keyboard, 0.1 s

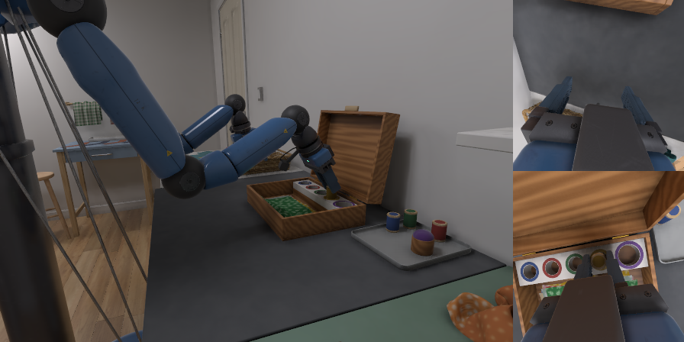R 205 245 791, 48 87 15, 30 0 -95, 29. L -25 227 1074, 23 97 7, -93 24 -29, 94. Base. Camera 332, -1 24 97, 100 4 0

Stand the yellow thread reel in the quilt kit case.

R> f2 x3
